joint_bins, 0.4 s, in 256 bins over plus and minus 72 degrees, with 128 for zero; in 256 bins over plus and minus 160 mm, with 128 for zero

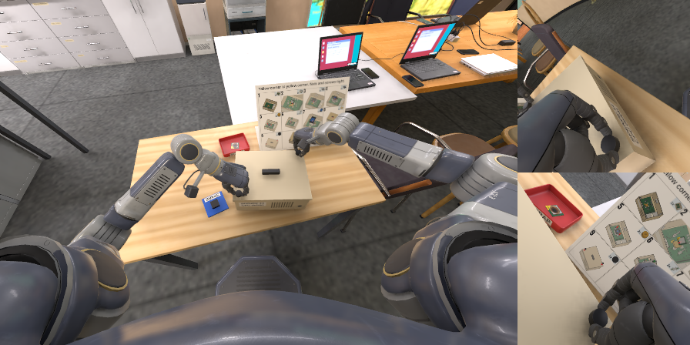R joints 52 78 -101 92 64 -45 24, 548 -178 130, -1 1 -100, 90 43 0, 9, tips 15 30 124, 15 62 125, 6 45 62, -10 42 56, -22 41 51. L joints 49 45 -79 105 75 -84 -48, 371 60 130, 0 0 -100, 10 100 0, 8, tips 16 -31 124, 19 -63 126, 7 -45 63, -10 -42 56, -22 -42 51. Torso joints 586. Base. Head -2 57. Camera 104 -3 673, 54 -2 -84, -3 -100 0

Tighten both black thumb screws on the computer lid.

127 126 129 131 116 121 147 0 128 128 128 128 128 128 128 128 128 128 128 128 128 128 128 123 131 130 123 135 124 118 0 128 128 128 128 128 128 128 128 128 128 128 128 128 128 128 128 128 128 128 128 128
